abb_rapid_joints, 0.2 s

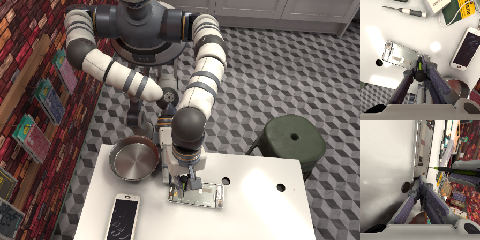R joints 138 -16 65 74 54 64 10, 579 156 23, 82 11 -55, 55 8 83, 0. L joints 147 8 41 32 -41 -84 -147, 628 196 90, 15 -1 -99, 32 -94 6, 10. Torso joints 307. Camera 891 196 745, -59 -3 -81, -8 100 2
T_ROB_R: MoveAbsJ [137.7,-15.7,65.4,74.0,54.0,64.4,10.1], vmax, fine, tool0;
T_ROB_R: g_MoveTo 0.0;
T_ROB_L: MoveAbsJ [147.5,8.0,41.2,32.3,-41.0,-84.0,-147.4], vmax, fine, tool0;
T_ROB_L: g_MoveTo 10.3;
Set_torso [307.2];

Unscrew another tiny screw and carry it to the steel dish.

T_ROB_R: MoveAbsJ [137.4,-15.8,65.2,73.6,54.3,64.2,9.7], vmax, fine, tool0;
T_ROB_L: MoveAbsJ [146.3,7.7,42.7,30.1,-42.2,-85.2,-165.1], vmax, fine, tool0;
T_ROB_L: g_MoveTo 0.3;
